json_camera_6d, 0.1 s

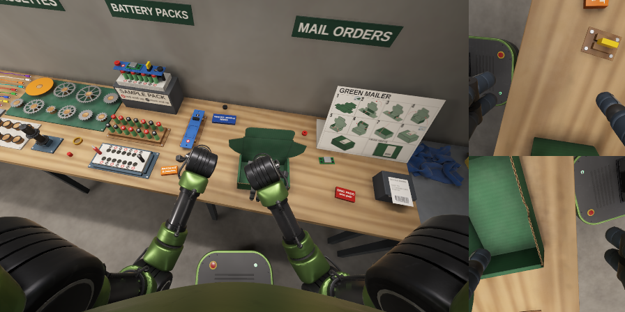R 88 95 769, 0 49 87, -23 85 -48, 114, tips 0 -66 146, 12 65 147, -12 65 146. L -134 66 812, -19 49 85, 0 -87 50, 99, tips 0 59 146, 12 -57 147, -12 -57 147. Base. Head 0 60. Camera 878, 0 -50 -87
{"right": {"position": [0.088, 0.095, 0.769], "rotation": [0.973, 0.201, -0.113, -0.231, 0.846, -0.482], "gripper": 0.114, "thumb": [0.000, -0.066, 0.146], "index": [0.012, 0.065, 0.147], "middle": [-0.012, 0.065, 0.146]}, "left": {"position": [-0.134, 0.066, 0.812], "rotation": [-0.982, -0.095, -0.161, 0.002, -0.868, 0.496], "gripper": 0.099, "thumb": [0.000, 0.059, 0.146], "index": [0.012, -0.057, 0.147], "middle": [-0.012, -0.057, 0.147]}, "base": [0.000, 0.000, 0.000], "head": [0.001, 1.050]}

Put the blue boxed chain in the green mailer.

{"right": {"position": [0.087, 0.094, 0.771], "rotation": [0.973, 0.201, -0.114, -0.231, 0.845, -0.482], "gripper": 0.114, "thumb": [0.000, -0.066, 0.146], "index": [0.012, 0.065, 0.147], "middle": [-0.012, 0.066, 0.147]}, "left": {"position": [-0.134, 0.065, 0.813], "rotation": [-0.983, -0.094, -0.159, 0.003, -0.868, 0.497], "gripper": 0.099, "thumb": [0.000, 0.058, 0.146], "index": [0.012, -0.057, 0.147], "middle": [-0.012, -0.057, 0.147]}, "base": [0.033, 0.045, 0.036], "head": [0.001, 1.050]}
